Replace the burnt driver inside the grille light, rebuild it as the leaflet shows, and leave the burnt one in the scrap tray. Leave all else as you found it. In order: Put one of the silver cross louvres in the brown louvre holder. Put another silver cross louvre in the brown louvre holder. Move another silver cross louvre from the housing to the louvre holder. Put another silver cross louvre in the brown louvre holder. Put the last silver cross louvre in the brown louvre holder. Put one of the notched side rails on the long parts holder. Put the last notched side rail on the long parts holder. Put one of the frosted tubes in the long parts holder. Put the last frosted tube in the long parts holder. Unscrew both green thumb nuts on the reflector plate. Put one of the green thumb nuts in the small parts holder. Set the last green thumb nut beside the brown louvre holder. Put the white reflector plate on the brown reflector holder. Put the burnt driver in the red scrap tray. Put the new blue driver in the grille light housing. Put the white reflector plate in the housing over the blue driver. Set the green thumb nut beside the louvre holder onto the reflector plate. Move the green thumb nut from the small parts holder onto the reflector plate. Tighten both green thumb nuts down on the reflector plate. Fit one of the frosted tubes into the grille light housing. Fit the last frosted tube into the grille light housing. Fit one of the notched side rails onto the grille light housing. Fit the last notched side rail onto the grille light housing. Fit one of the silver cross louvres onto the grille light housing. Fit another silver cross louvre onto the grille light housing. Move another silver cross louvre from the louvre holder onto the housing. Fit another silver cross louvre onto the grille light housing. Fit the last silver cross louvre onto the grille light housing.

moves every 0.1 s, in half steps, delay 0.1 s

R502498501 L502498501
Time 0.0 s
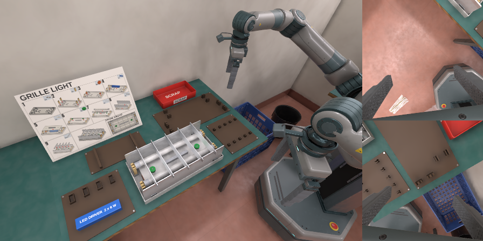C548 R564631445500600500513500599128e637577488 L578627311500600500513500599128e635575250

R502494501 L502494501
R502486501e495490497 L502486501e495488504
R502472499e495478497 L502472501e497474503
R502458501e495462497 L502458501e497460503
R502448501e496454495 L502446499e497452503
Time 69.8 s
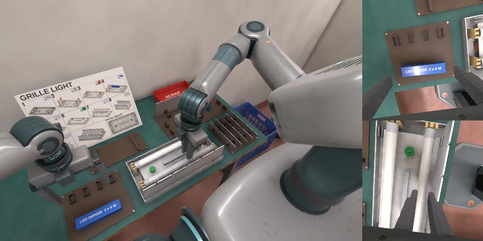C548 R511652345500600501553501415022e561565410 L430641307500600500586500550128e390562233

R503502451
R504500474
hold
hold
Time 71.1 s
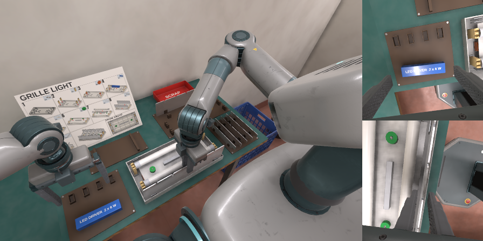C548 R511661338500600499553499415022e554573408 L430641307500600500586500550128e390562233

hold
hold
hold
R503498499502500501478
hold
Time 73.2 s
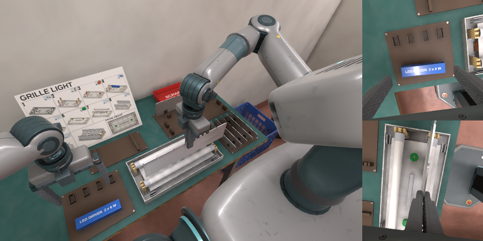C548 R512643358500600500553500415003e576561413 L430641307500600500586500550128e390562233

R510502629e588522519
R510506629e580522514
R510508629e568522510
R510510629e560522508
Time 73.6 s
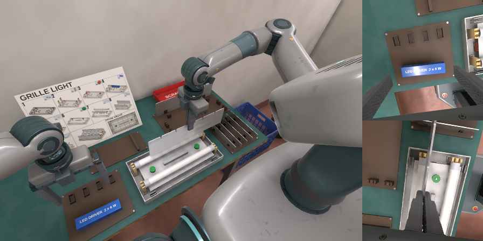C548 R514644381500600499553499415003e591565416 L430641307500600500586500550128e390562233

R510512629e550522506
R510514629e544522505
R510516629e533520503
R510516629
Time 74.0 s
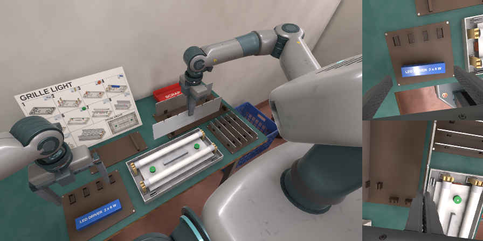C548 R515647404500600499553499415003e599569417 L430641307500600500586500550128e390562233

R510518629
R510518629
R509518623
R507516611
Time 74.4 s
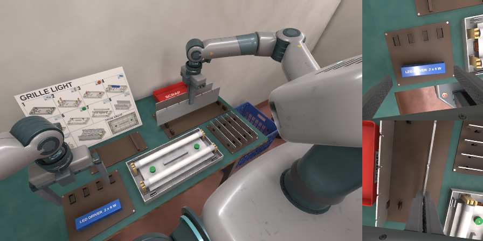C548 R517651427500600499553499415003e601573417 L430641307500600500586500550128e390562233

R507514587
R504510560
R503508534
hold
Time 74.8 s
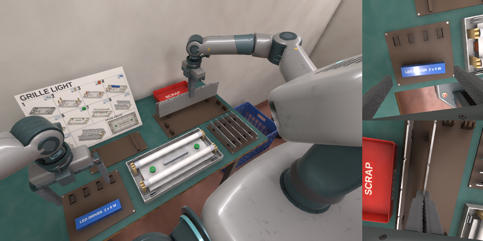C548 R518653440500600500553500415003e600576417 L430641307500600500586500550128e390562233

hold
hold
hold
R500502500
R498510499
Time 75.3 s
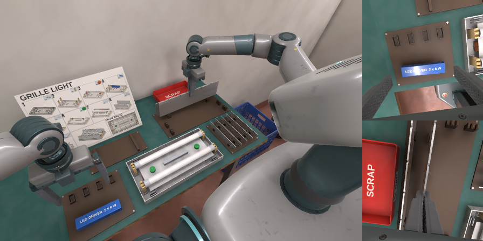C548 R518654440500600500553500415003e600576417 L430641307500600500586500550128e390562233

R498518499
R501520498
R503522499
R503522499
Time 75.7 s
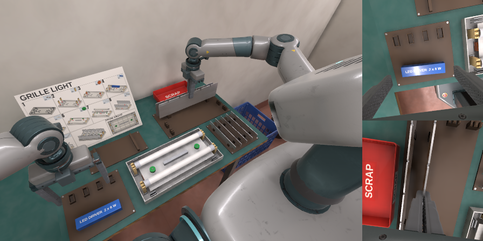C548 R518657441500600500553500415003e599578418 L430641307500600500586500550128e390562233

R503524499
R501522498
R501516498
R501510498500500500519
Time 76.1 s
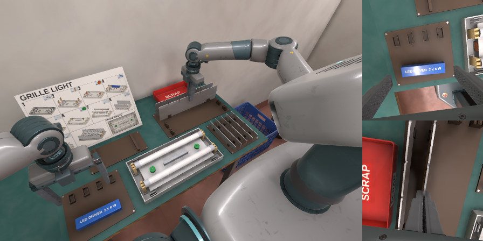C548 R518662441500600500553500415003e599580418 L430641307500600500586500550128e390562233

hold
hold
hold
R503496499
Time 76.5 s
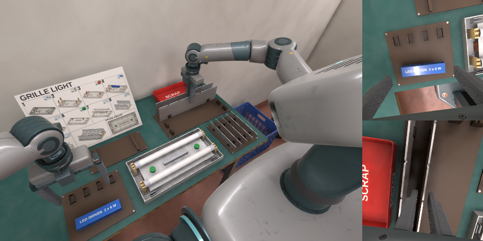C548 R517662440500600500553500415022e599581418 L430641307500600500586500550128e390562233

R503484499e496490500
R503468499e498482499
R503448499e498474499
R502440497e499468497
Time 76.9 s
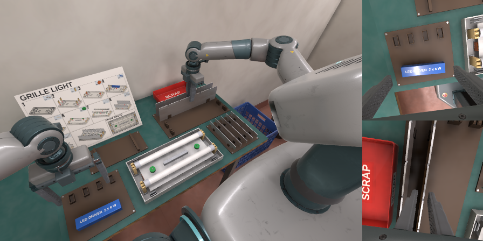C548 R518658441500600500553500415022e599578418 L430641307500600500586500550128e390562233

R498448487
R494464475500500500518
R486480452
R481492429
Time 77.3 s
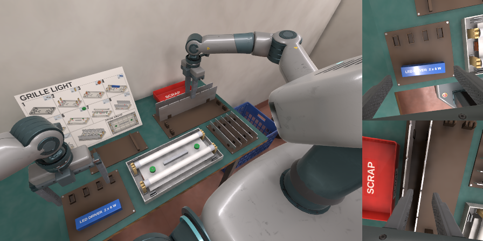C548 R516651437500600500553500415040e599573417 L430641307500600500586500550128e390562233

R473502403
R468508389
R464514379
R463516377
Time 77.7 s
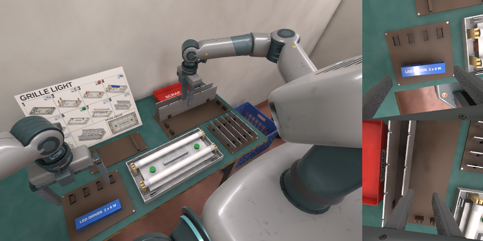C548 R511652419500600501553501415040e595573417 L430641307500600500586500550128e390562233

R463518374
R463518374e438502496
R464518375e434502494
R466518376e431502492
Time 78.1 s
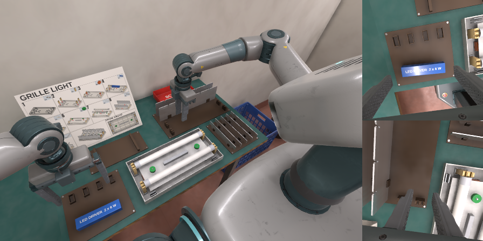C548 R504656397500600501553501415040e585573417 L430641307500600500586500550128e390562233

R464518375
R465516378
R468516389
R473514403
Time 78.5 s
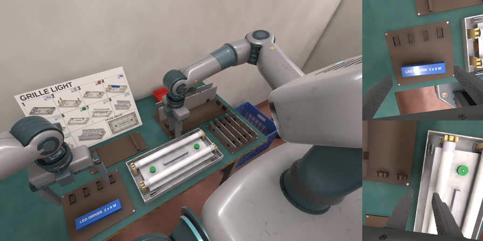C548 R497659376500600501553500415040e570574414 L430641307500600500586500550128e390562233

R481512429
R489508452
R495504474
hold
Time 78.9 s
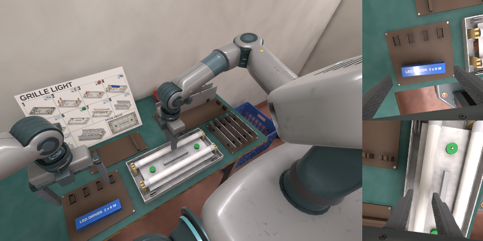C548 R494661366500600500553500415040e563576412 L430641307500600500586500550128e390562233

hold
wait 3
R503498502
hold
hold
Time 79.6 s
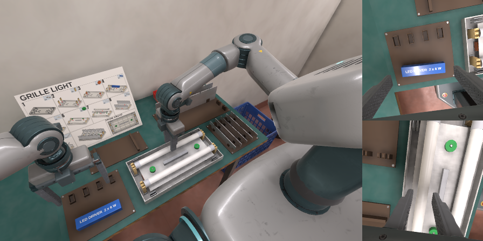C548 R494661365500600500553500415040e563576412 L430641307500600500586500550128e390562233

hold
R503508499
R503516499
R504526498
R503532499
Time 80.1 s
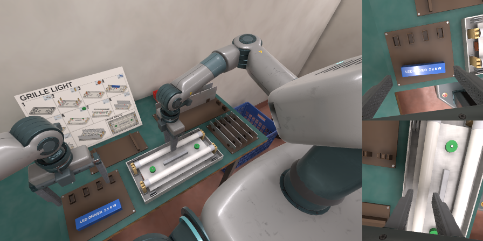C548 R494663365500600500553500415040e563578412 L430641307500600500586500550128e390562233

R503536499
R503534499
R503526499
R503514499
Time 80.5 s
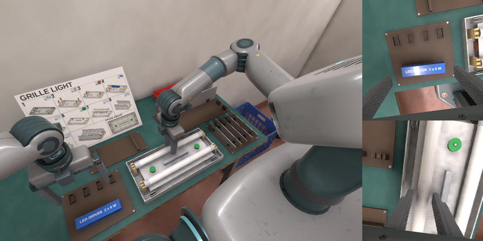C548 R494669365500600500553500415040e562582412 L430641307500600500586500550128e390562233

hold
R503500499
R503500499499500502482
hold
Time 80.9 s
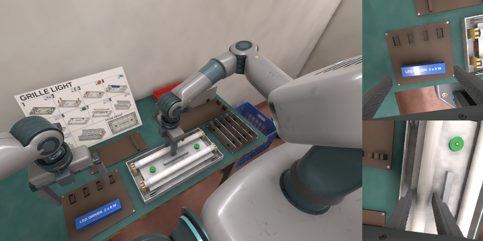C548 R494670365500600500553500415040e562583412 L430641307500600500586500550128e390562233

hold
R501498498500500500500
R501496498
R501486498500500500495e497484498
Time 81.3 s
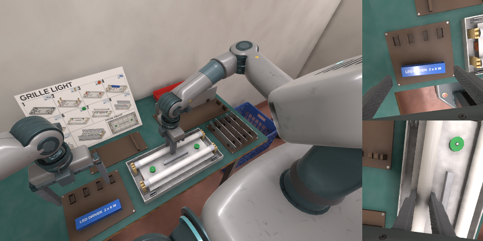C548 R494670365500600500553500415026e562583412 L430641307500600500586500550128e390562233

R503474499e500478500
R503458499 Le500500504
R503452502
R507460509
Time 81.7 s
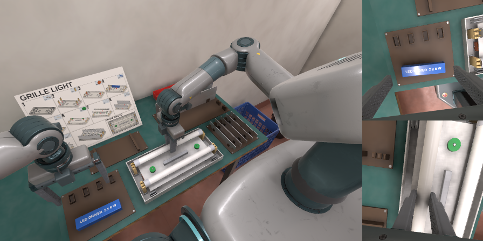C548 R494665365500600500553500415025e563579412 L430641307500600500586500550128e390562233

R511470520
R521484540
R530494559e554494515
R540502582e571498518
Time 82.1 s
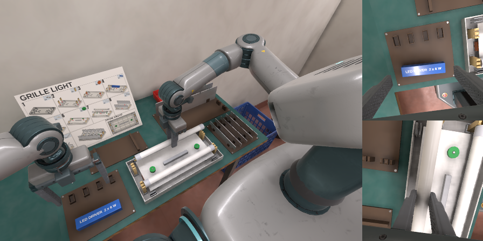C548 R497661371500600500553500415025e569576414 L430641307500600500586500550128e390562233

R547506595
R551510602
R552512605
R551514606
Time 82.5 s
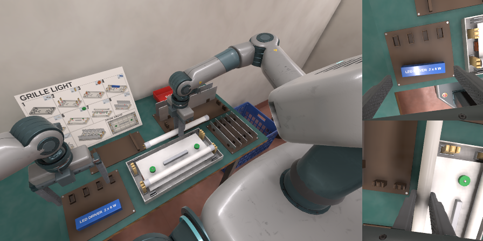C548 R505663389500600499553499415025e584577417 L430641307500600500586500550128e390562233

R552514605
R552514605
R552514605e563510502
R551512606e556504500
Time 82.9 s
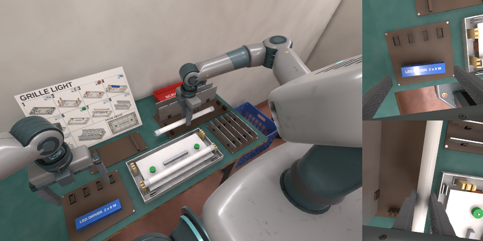C548 R514666407500600499553499415025e596580418 L430641307500600500586500550128e390562233

R550512604
R548512596
R540510582
R530508559
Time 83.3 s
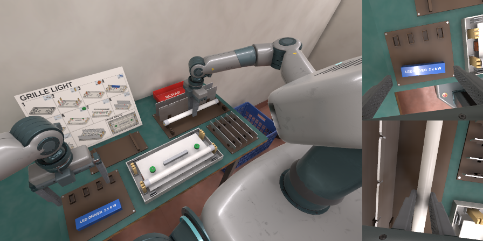C548 R522668425500600499553499415025e605581417 L430641307500600500586500550128e390563233

R521504540
R511502520
hold
hold
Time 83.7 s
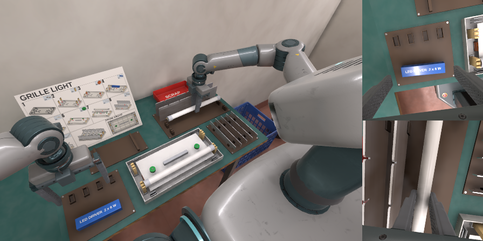C548 R525669430500600500553500415025e607582417 L430641307500600500586500550128e390563233

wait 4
R499498497
hold
hold
hold
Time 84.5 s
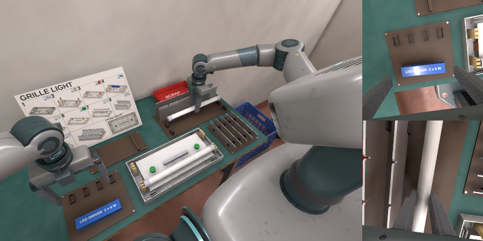C548 R524669430500600500553500415025e606582417 L430641307500600500586500550128e390563233

R504506498
R504514498
R503522499
R503526499
R503528499
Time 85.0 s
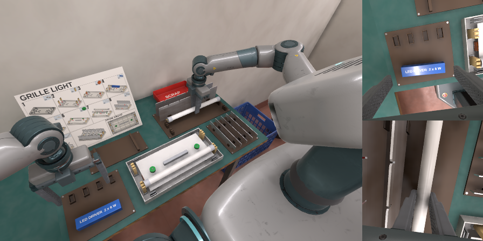C548 R524672430500600499553500415025e606584417 L430641307500600500586500550128e390563233

R503528499
R501522498
R501514498502500501515
hold
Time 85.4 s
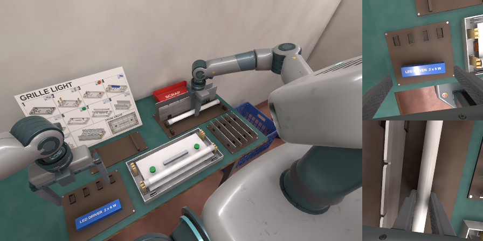C548 R524677430500600500553500415026e606586418 L430641307500600500586500550128e390563233

hold
hold
R502496501
R502484501
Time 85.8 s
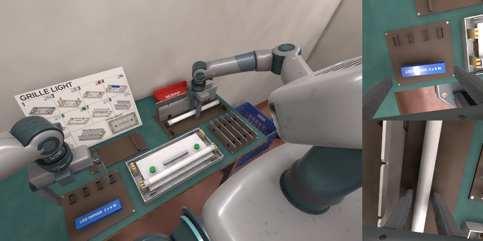C548 R525677430500600500553500415040e606586418 L430641307500600500586500550128e390563233

R501468498
R501452498
R502442497e503466499
R500444488
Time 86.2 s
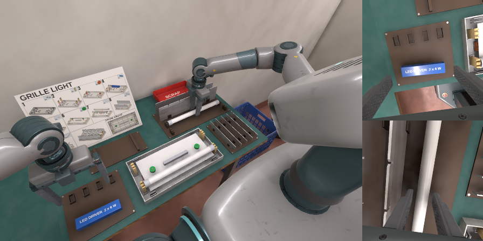C548 R525671430500600500553501415040e607583417 L430641307500600500586500550128e390563233

R495454476
R491468453
R487476432
R483482407
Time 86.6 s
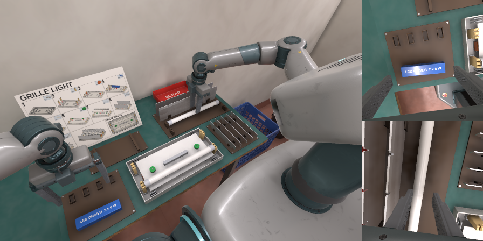C548 R523664423500600501553501415040e606578417 L430641307500600500586500550128e390562233

R479486390
R476490382
R476490379e453492500
R476492379e444492500
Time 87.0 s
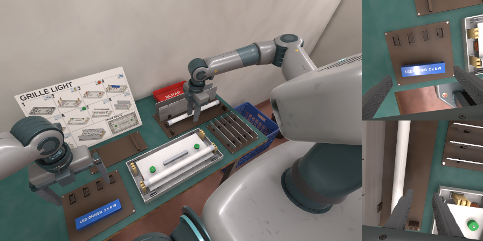C548 R518662403500600501553501415040e601577418 L430641307500600500586500550128e390562233

R476492379e438490499
R476494379e434492498
R477496377e426496496
R479496378e419496492
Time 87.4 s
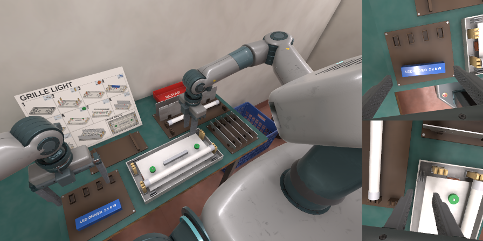C548 R514661382500600501553501415040e589575417 L430641307500600500586500550128e390562233

R478496380
R476496379
R476496382
R479498390
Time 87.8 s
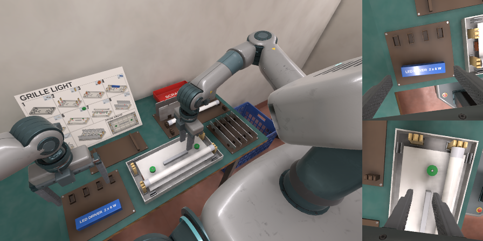C548 R509661361500600501553501415040e572575414 L430641307500600500586500550128e390563233

R484500405
R488500430
R492498454
R498498476
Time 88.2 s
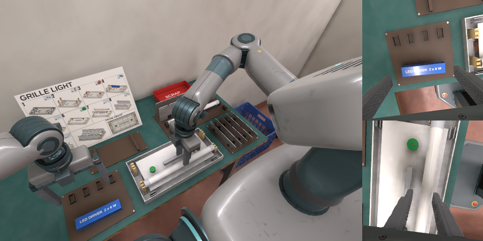C548 R506661347500600501553501415040e559575411 L430641307500600500586500550128e390563233

hold
hold
hold
hold
hold
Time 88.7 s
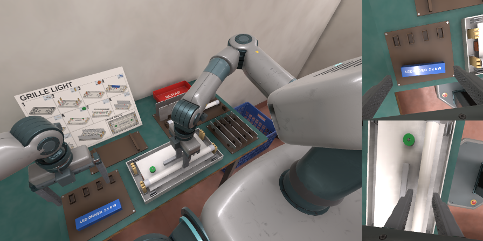C548 R506661346500600500553500415040e558576410 L430641307500600500586500550128e390563233

R502498501
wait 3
R503508499498500499500
R503518499
R503528499
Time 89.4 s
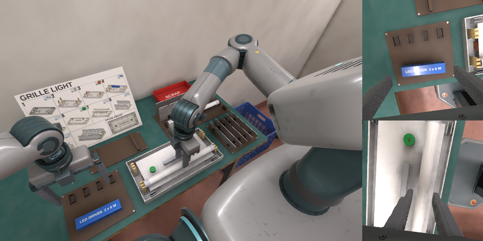C548 R506662346500600500553500415040e558577410 L430641307500600500586500550128e390563233

R503532499
R503536499e496522500
R503534499
R503526499
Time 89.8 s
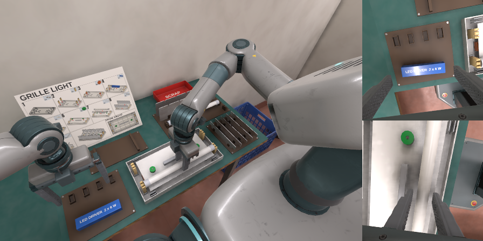C548 R506668346500600500553499415040e558581410 L430641307500600500586500550128e390562233

R503516499
hold
hold
hold
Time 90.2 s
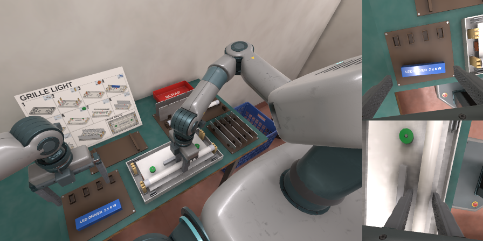C548 R506670346500600500553499415040e558582410 L430641307500600500586500550128e390562233

R503498499500500500481
hold
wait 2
R501492498500500500495
R501482498
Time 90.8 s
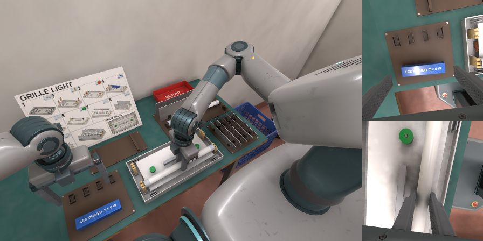C548 R506670346500600499553499415025e558582410 L430641307500600500586500550128e390562233

R503466499
R503454499
R504452505
R508460514
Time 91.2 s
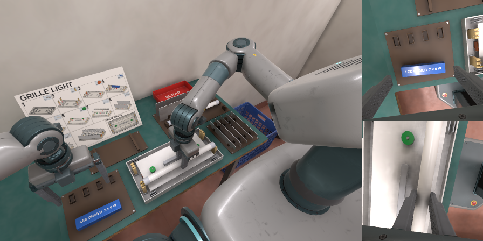C548 R506664346500600500553499415025e558578410 L430641307500600500586500550128e390562233

R515472534
R522482557
R530488580
R536492600e603490526
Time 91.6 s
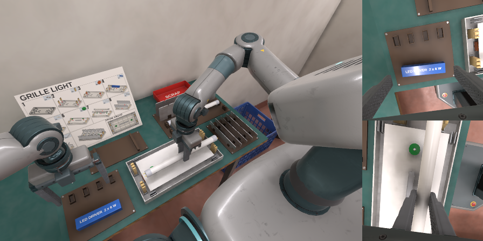C548 R509660355500600499553499415025e568575414 L430641307500600500586500550128e390562233

R541496612
R542498618
R545502617
R544504619
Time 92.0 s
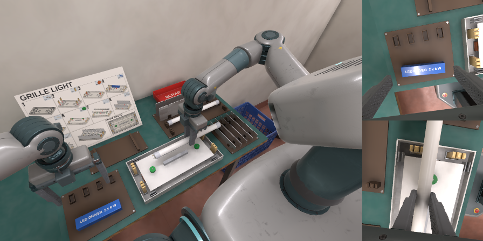C548 R516660375500600499553499415025e588575417 L430641307500600500586500550128e390563233

R544508619e589506503
R542510618e585504501
R542516618
R544522619
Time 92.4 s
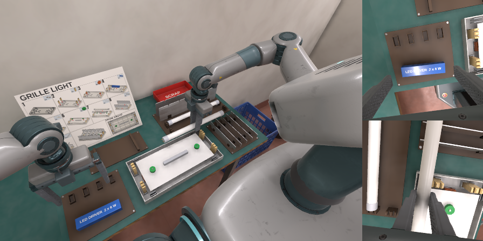C548 R523662396500600499553499415025e604576417 L430641307500600500586500550128e390562233

R541528612
R538530601
R530528580
R522524557
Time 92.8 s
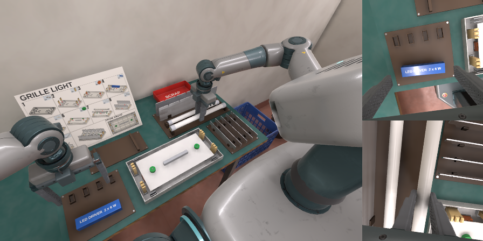C548 R530667415500600499553499415025e612580417 L430641307500600500586500550128e390562233

R513514533
R507506516
R502500504502500501500
hold
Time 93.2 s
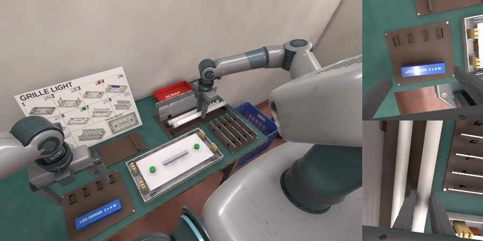C548 R532669419500600499553499415025e614581416 L430641307500600500586500550128e390562233

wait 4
R499498497
hold
hold
hold
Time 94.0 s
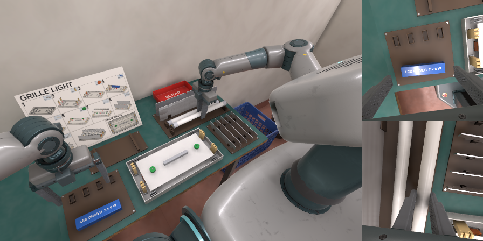C548 R531669419500600500553500415025e614581416 L430641307500600500586500550128e390562233

R503506499
R504514498
R504522498
R503526499 L503498499500502500496
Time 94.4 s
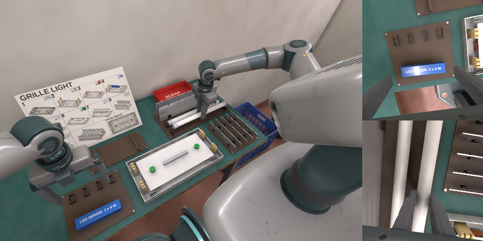C548 R531672419500600500553500415025e614583417 L430641307500600500586500550128e390562233

R503530499e495514501 L504500500500508500500
R503528499e490510501 L508502502500518500489
R501522498 L516506509500536500500
R501512498502500501515 L522510513500554500485
